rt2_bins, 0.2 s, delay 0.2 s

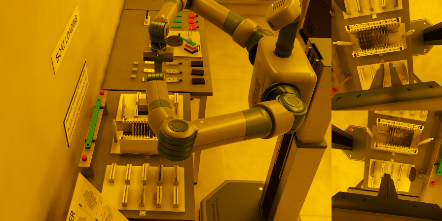R 525 -181 217, 0 0 -100, 100 0 0, 0. L 526 110 159, 0 -1 -100, -100 0 0, 19. Base. Camera 476 1219 1191, 1 -77 -63, -100 -2 2

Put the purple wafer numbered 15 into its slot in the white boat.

0 119 164 128 128 128 128 255 135 164 126 128 128 128 217 128 128 128
